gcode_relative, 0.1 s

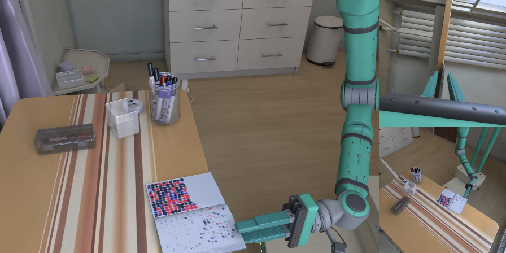R 284 339 3, 95 31 0, 0 0 100, 30. Camera 370 855 648, 5 -82 -58, -100 -6 1

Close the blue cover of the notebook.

G91 G1 X2.6 Y1.0 Z0.2 A-0.1 B0.0 C0.4 S30.2
